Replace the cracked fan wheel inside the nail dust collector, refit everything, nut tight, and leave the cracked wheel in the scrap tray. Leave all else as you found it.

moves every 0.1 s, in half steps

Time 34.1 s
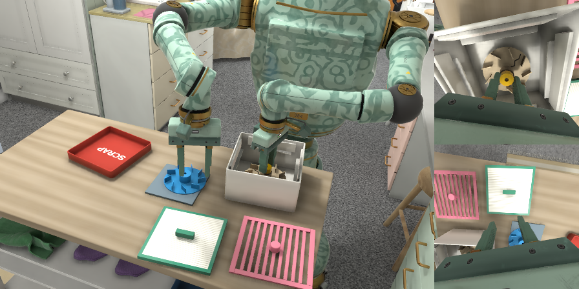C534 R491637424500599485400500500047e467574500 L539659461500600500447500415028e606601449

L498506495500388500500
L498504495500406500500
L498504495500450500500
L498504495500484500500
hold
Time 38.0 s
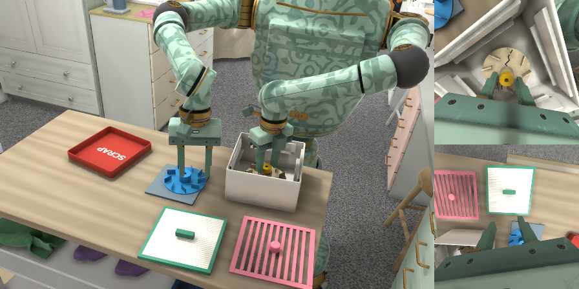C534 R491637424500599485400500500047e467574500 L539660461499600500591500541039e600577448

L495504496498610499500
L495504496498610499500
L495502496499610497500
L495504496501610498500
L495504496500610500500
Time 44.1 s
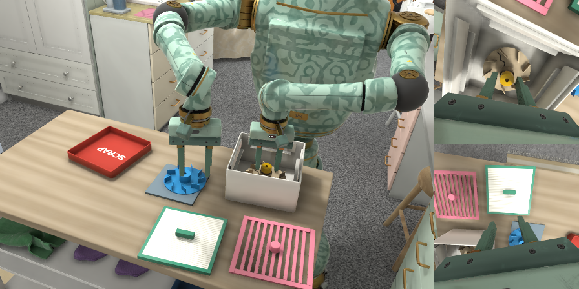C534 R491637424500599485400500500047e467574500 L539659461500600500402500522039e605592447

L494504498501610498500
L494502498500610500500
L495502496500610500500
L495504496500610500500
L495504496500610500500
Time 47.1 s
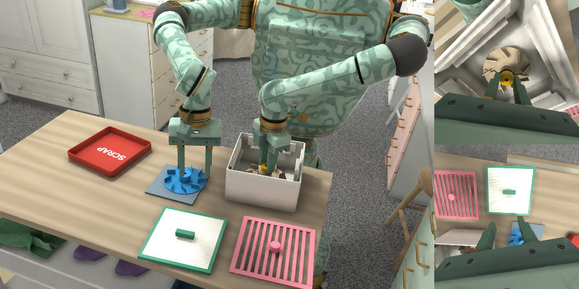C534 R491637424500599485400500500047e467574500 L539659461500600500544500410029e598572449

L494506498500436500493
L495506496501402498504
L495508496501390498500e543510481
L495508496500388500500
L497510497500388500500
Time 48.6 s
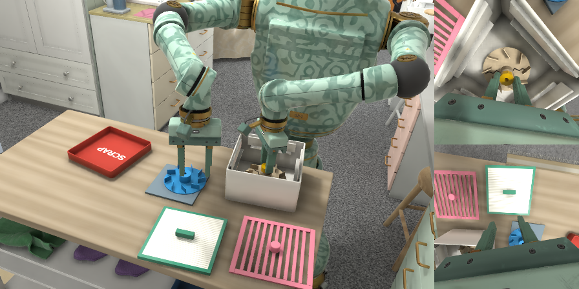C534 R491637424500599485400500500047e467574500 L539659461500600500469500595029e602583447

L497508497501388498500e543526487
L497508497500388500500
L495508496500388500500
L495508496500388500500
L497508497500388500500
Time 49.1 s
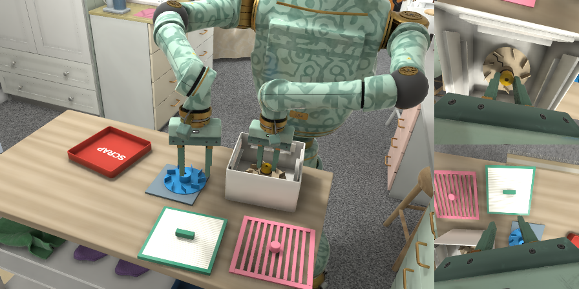C534 R491637424500599485400500500047e467574500 L539659461500600500402500521029e604590447

L497508497502390501500
L495508496502390501500
L495508496501388498500
L497506497501388498500
L497506497500388500500
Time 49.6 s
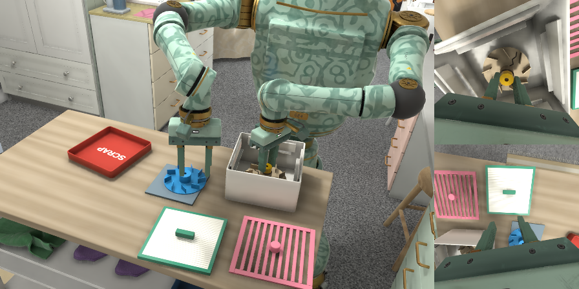C534 R491637424500599485400500500047e467574500 L539659461500600500432500426029e605597448

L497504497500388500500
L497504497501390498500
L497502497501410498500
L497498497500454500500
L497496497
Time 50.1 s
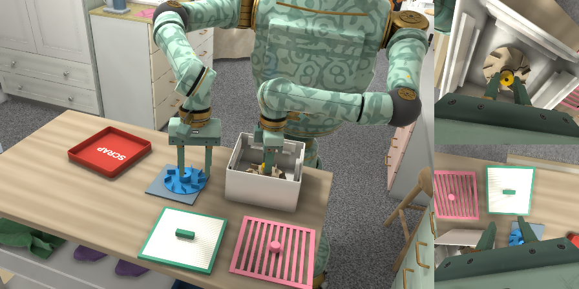C534 R491637424500599485400500500047e467574500 L539658461500600500498500400029e606604449

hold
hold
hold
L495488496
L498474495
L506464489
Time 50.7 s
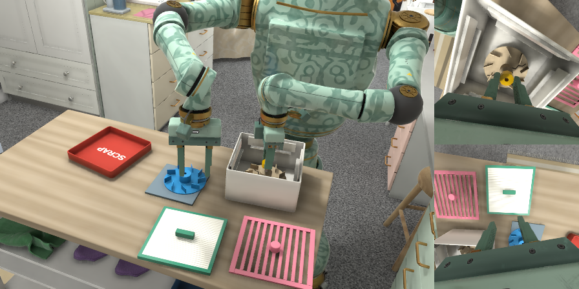C534 R491637424500599485400500500047e467574500 L540654461500600500498500400029e606601449

R500504500 L515460480
R512506508500498500500 L530452468
R526506522500496500500 L543450456
R548508540500494500500 L555460445
R566510555501492498500 L563472441
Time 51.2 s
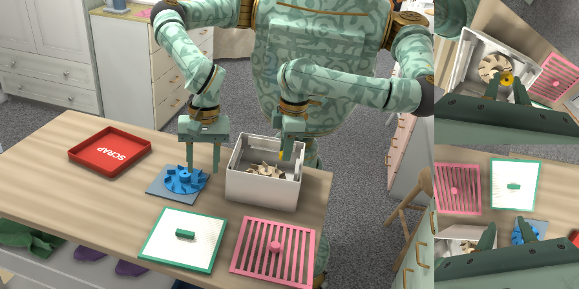C534 R498637429500599485400500497047e465573503 L550642451500600500498500400029e617593444

R576510562501492498500 L564482438
R579510565500490500500 L561490439
R579510565500490500500 L555494445
R581512566503490499500 L545496456
R579516565503490499500 L530498468
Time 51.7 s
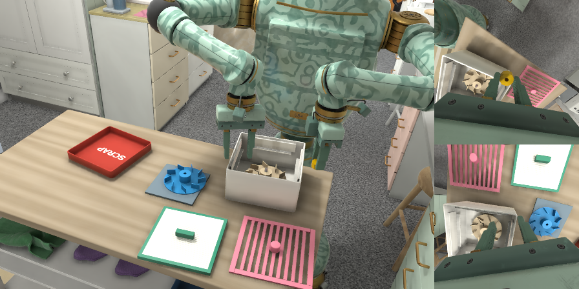C534 R520639447501599485401500489047e463572504 L567638437500600500498500400029e633588442

R576522562501490498500 L517500476
R566526555501492498500 L506502487
R554528544503494499500
R538524532502494501500
R523518521 L495504496
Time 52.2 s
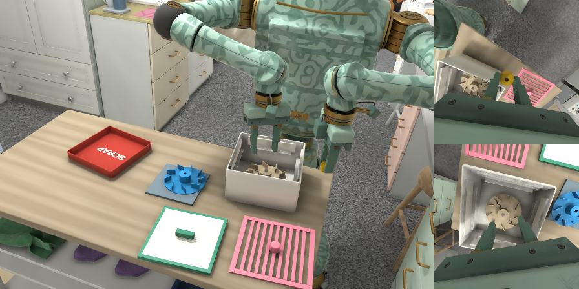C534 R537645461502599485402500482047e468575500 L570638434500600500498500400029e636588442

R509512510
R500506500
hold
hold
hold
hold
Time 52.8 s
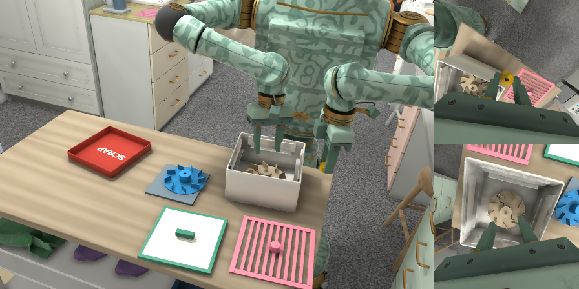C534 R539646462502599485402500481047e468575499 L570638434500600500498500400029e636588442

hold
R496502499
hold
R496502499
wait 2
R497518497
R498536493
R499552491
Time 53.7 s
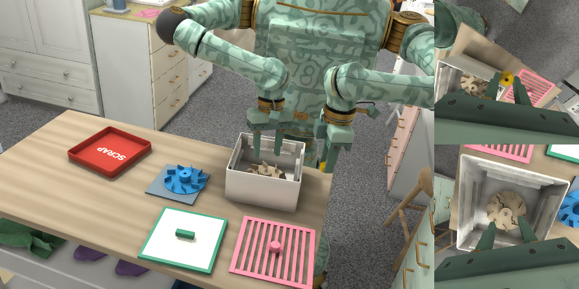C534 R539650461502599485402500481047e469577499 L570638434500600500498500400029e636588442

R500560489501498498500
R501556492
R501546492
R498538493 L497502497
R498530495
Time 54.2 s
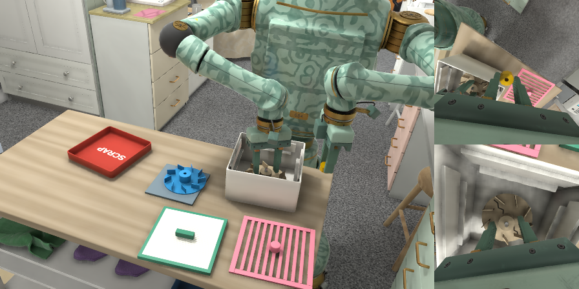C534 R540663460503599486402500480047e471586497 L570638434500600500498500400029e636588442

R497518497
hold
hold
R496502499500500500482
hold
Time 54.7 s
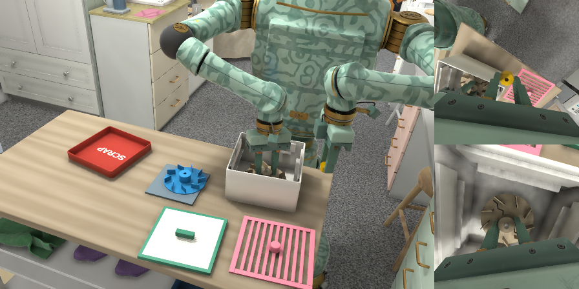C534 R540664460503599486402500480033e471587497 L570638434500600500498500400029e636588442

hold
hold
R499502497500500500495
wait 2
R496504499
hold
R496500499
R496486499
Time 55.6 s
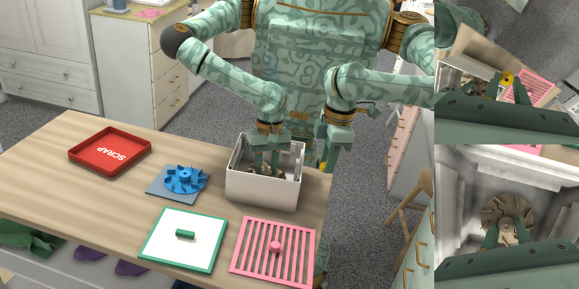C534 R540664460503599485402500480033e471587497 L570638434500600500498500400029e636588442

R497472497
R498462499
R496456499500502500500
R490450499500506500500
R485444501501510498500
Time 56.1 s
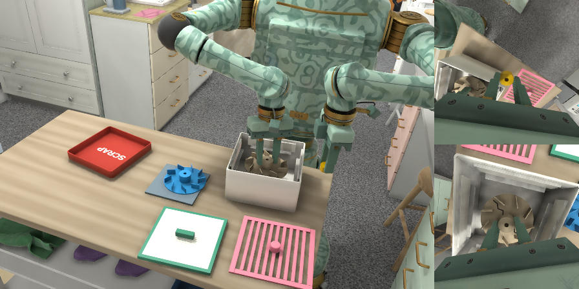C534 R539652460503599485402500482033e470580498 L570638434500600500498500400029e636588442

R473440505501514498500
R457442508500518500500
R433458515502524501500
R410476522502528501500
R398490524500528500500
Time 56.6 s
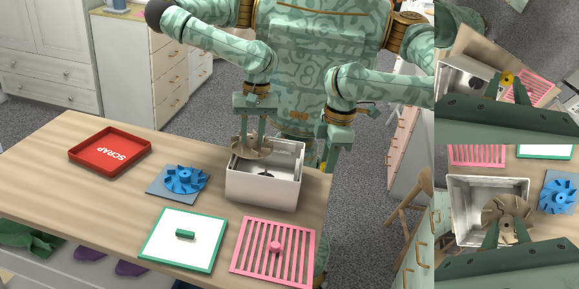C534 R525639464500599485400500502033e459572509 L570638434500600500498500400029e636588442

R394500525500528500500
R394506525502526501500
R394510525502526501500e472488550
R396514525502526501500
R396518525500526500500
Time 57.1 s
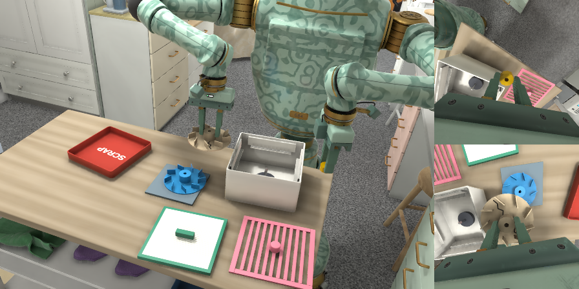C534 R497640471496599485404500527033e445573531 L570638434500600500498500400029e636588442

R398522526500526500500
R398524526502526501500
R398526524502524501500
R398526524500524500500
R398526524500526500500
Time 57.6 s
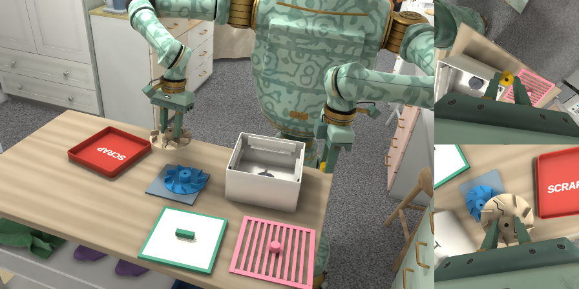C534 R469645479493599487413501549033e440577551 L570638434500600500498500400029e636588442

R398526524500526500500
R399528522502526501500
R399528522502526501500
R399526522500524500500
R401526523500524500500e500498523
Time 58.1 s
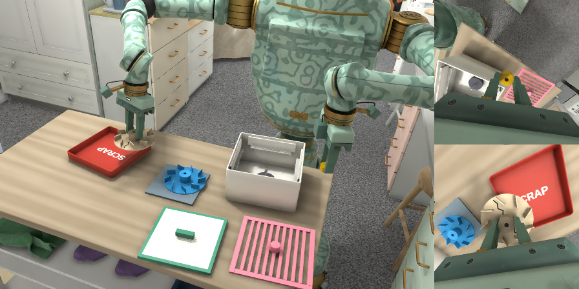C534 R442651487490599489427500569033e439581562 L570638434500600500498500400029e636588442

R412524520500522500500e500494517
R427520515500518500500
R447516511502512501500
R464512507502508501500
R480510502500504500500
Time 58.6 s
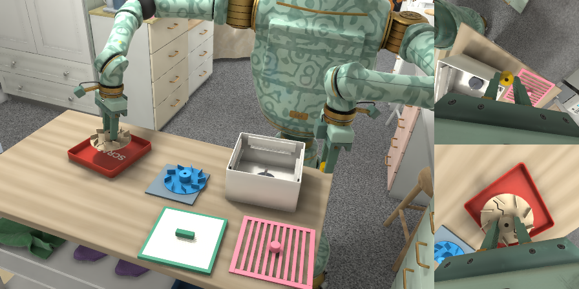C534 R425655492488599491439500579033e439581564 L570638434500600500498500400029e636588442

hold
hold
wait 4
R498506495
hold
hold
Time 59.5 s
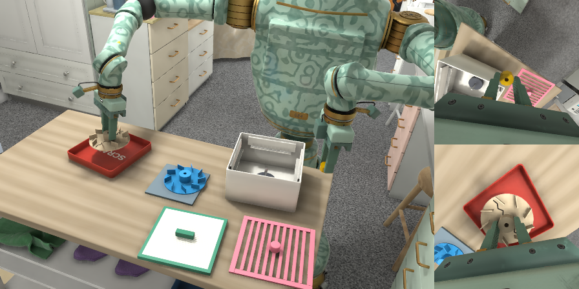C534 R425656492488599491439500579033e439581564 L570638434500600500498500400029e636588442

hold
R494522498
R492536497
R492546497
R492548497
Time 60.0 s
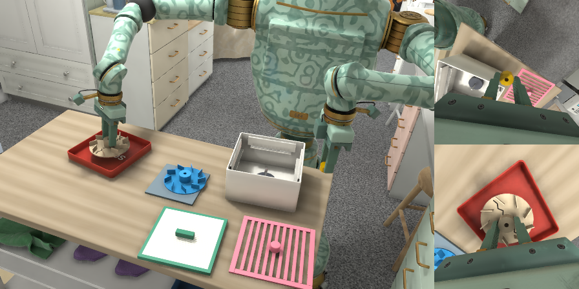C534 R424662492488599491439500579033e439582562 L570638434500600500498500400029e636588442

R494542500
R496532499
R496526499
R495524496
hold
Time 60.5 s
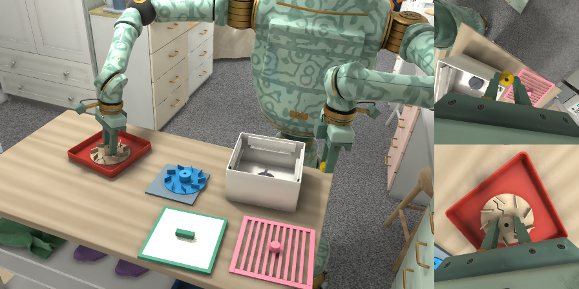C534 R424669492488599491439500579033e439585560 L570637434500600500498500400029e636588442

R496510499501500498515
hold
R494510498
hold
hold
hold
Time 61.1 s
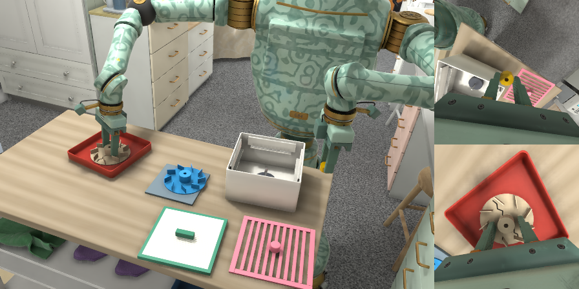C534 R424669492488599491439500579048e439585559 L570638434500600500498500400029e636588442

R495488496
R497468497
R504460495502498501500
R514462490502496501500
R535476478501488498500
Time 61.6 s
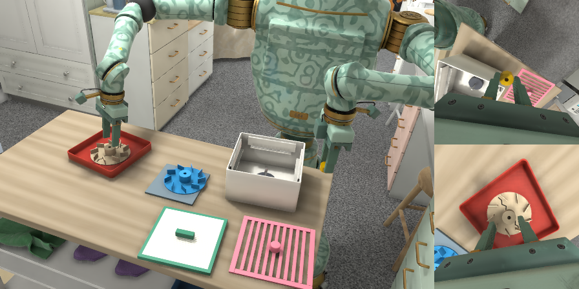C534 R427659491488599490437500578048e439583562 L570637434500600500498500400029e636588442

R561490466501480498500
R579496455501476498500e500484470
R589496452501474498500
R591496451500474500500
R593496452500474500500
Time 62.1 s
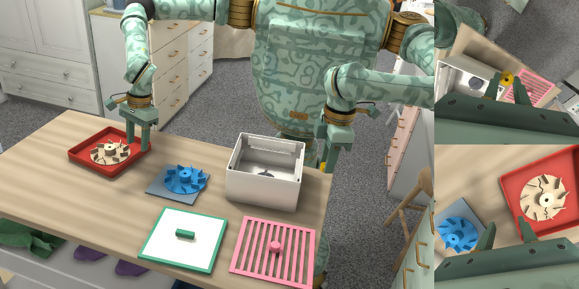C534 R450657479490599488421500561048e439581554 L570638434500600500498500400029e636588442

R593496452501474498500
R590496453501474498500
R590496453501472498500e520482418
R589496452501474498500
R578496457501478498500
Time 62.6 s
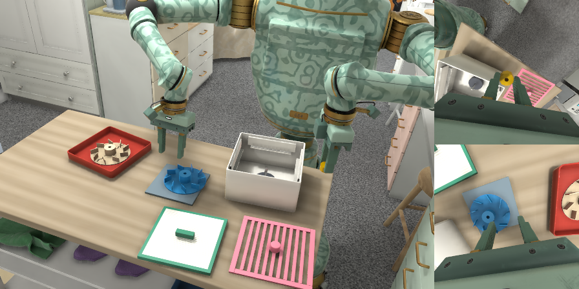C534 R476654467494599486408500540048e443579537 L570638434500600500498500400029e636588442

R565498465501482498500
R545500475501486498500
R529502483500490500500
R514502490
R502502494
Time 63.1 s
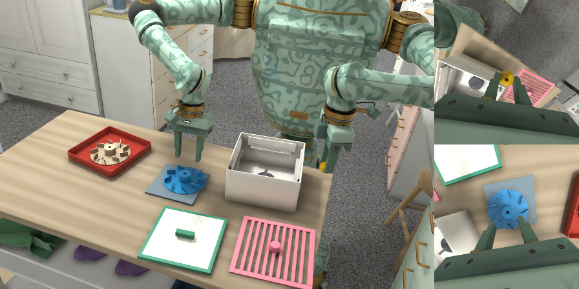C534 R485653462495599486405499531048e446579528 L570638434500600500498500400029e636588442

hold
hold
hold
R496516494501500498500
R492530493
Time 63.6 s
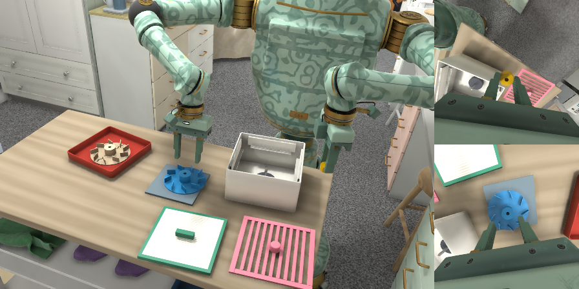C534 R485655462495599486405500532048e446579527 L570637434500600500498500400029e636588442

R491542490
R491546490500502500500
R493544491
R493540491
R496534494
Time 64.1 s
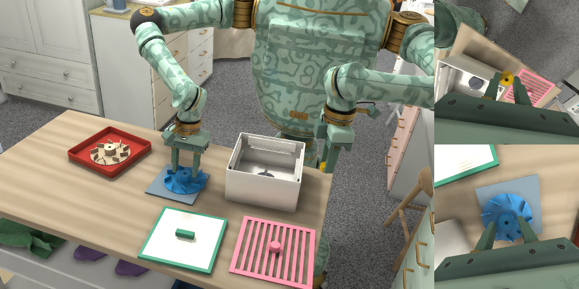C534 R483666460495599486405500532048e447585525 L570638434500600500498500400029e636588442

R498526495
R498516495
hold
hold
R496504499501500498481
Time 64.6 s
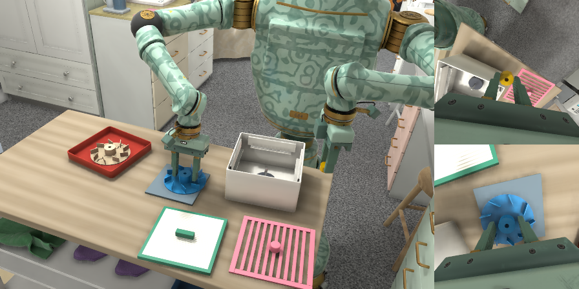C534 R483668460495599486405500532048e448587524 L570638434500600500498500400029e636588442

hold
hold
R499504497
hold
R499504497500500500495
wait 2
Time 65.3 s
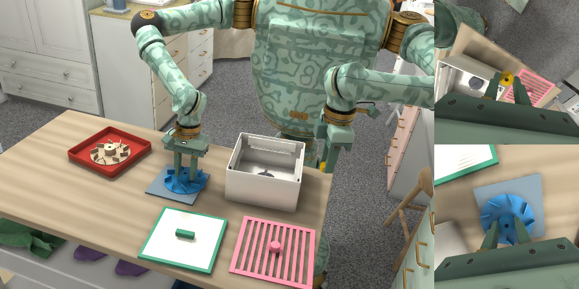C534 R483668460495599486405500532032e448587525 L570638434500600500498500400029e636588442

R497504497
R497502497
R499486497
R503466497500498500500
R516444497500492500500e505454485
R530426498501486498500e509446480
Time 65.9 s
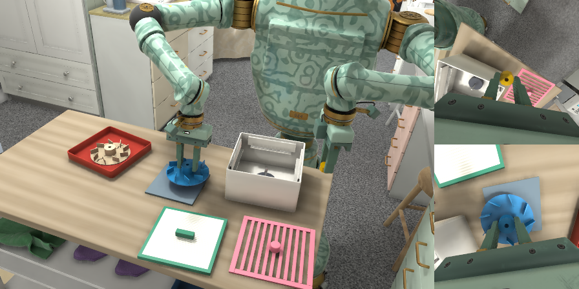C534 R486658460496599485404500529032e447582525 L570638434500600500498500400029e636588442

R543418498503482499500e516442472
R552420497503482499500
R568432498500480500500
R582448497500478500500
R592472496501478498500
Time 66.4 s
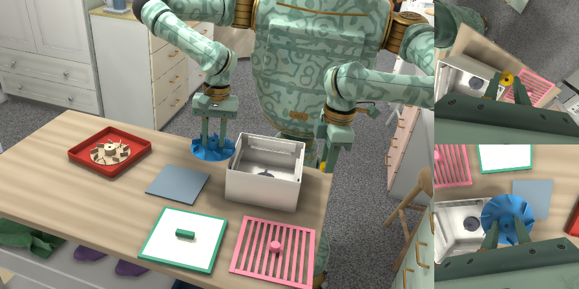C534 R505639459498599485401500510032e451571520 L570637434500600500498500400029e636588442

R599492496501480498500
R601502497501482498500
R600506499501482498500
R592522498500480500500
R579540498500478500500
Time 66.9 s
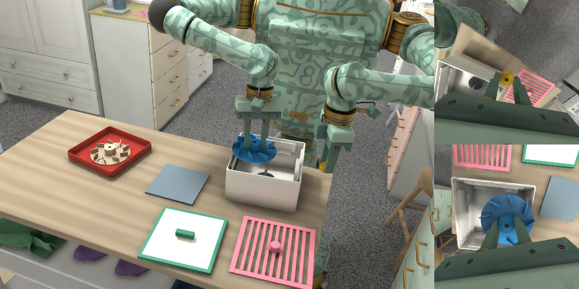C534 R532641459501599485400500492032e464571504 L570638434500600500498500400029e636588442

R556554498501480498500
R532560499499484497500
R514550496499490497500
R505536498500494500500
R501518498
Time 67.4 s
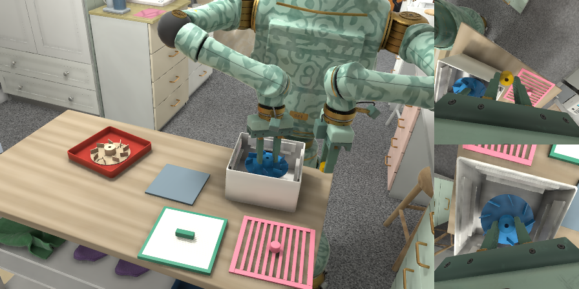C534 R540653459503599485402500481032e470579498 L570638434500600500498500400029e636588442

R498508499
hold
hold
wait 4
R496500499
hold
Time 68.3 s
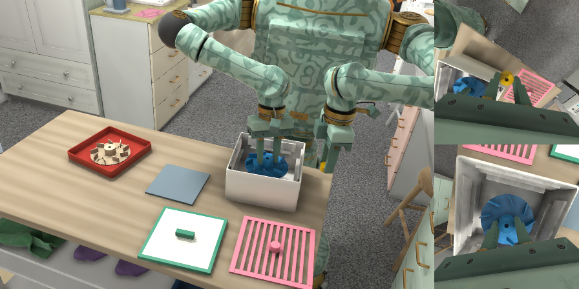C534 R540653459503599485402500481032e470579497 L570638434500600500498500400029e636588442

hold
hold
R496506499
R496510499
R497514497
R497514497
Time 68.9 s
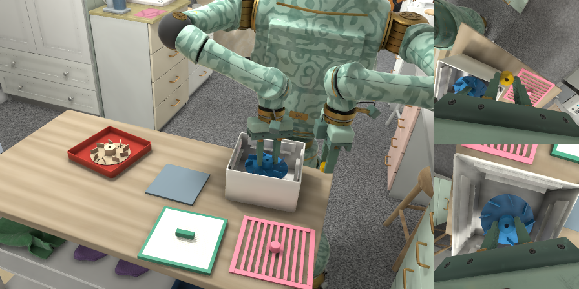C534 R540655459503599486402500481032e471580497 L570638434500600500498500400029e636588442

R497512497
R497510497506500500500
R497510497512500502500
R498510495512500502500
R498510495508500501500e543490473
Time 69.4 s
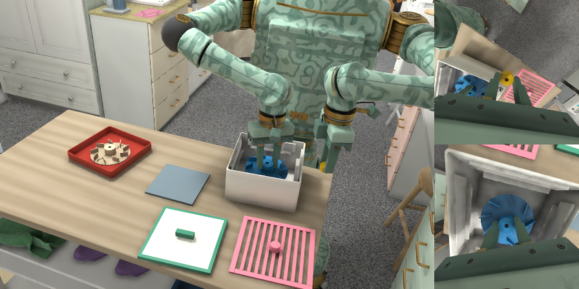C534 R540657459502600493402500481032e473581496 L570638434500600500498500400029e636588442

R498510495
R498512495
R495514496494500500500
R494514498490500499500
R496512499491500497500
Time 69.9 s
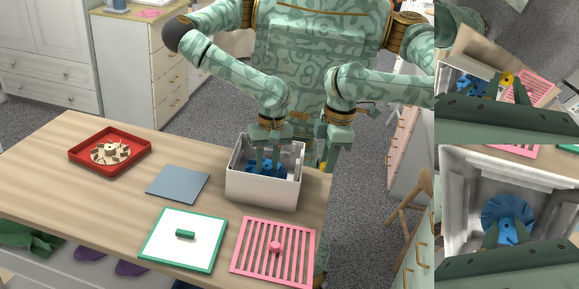C534 R540659459502599489402500481032e473582496 L570638434500600500498500400029e636588442

R496512499491500497500
R496512499492500497500
R496514499
R496514499
R497514497
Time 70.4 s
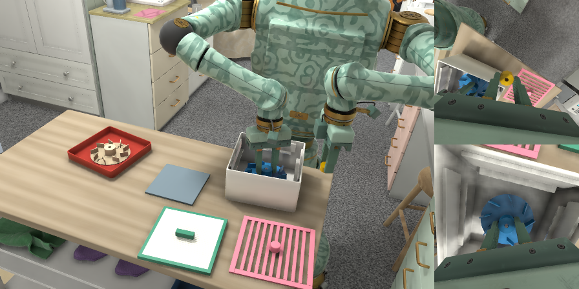C534 R540662459504599485402501481032e471584497 L570638434500600500498500400029e636588442

R497514497
R496512499
R496512499
R496512499
R497510497
